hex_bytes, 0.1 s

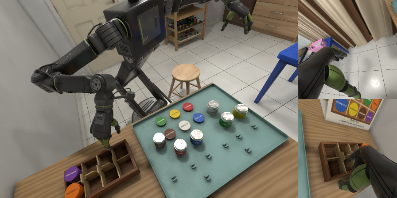R -215 469 244, 0 100 -1, -27 -1 -96, 36, tips 15 12 124, 15 82 126, 6 44 74, -10 41 65, -22 40 58. L 401 361 764, 0 100 0, -78 0 63, 96, tips 15 12 123, 21 -106 124, 4 -106 125, -13 -107 122, -28 -104 102. Base. Camera 570, -12 73 68, 99 17 0

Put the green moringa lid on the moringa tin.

8CF71581680E802801A088008008008008008008008008008007F880D800800800800800800800800800000800800800800800800800800800800800800800800800800800800
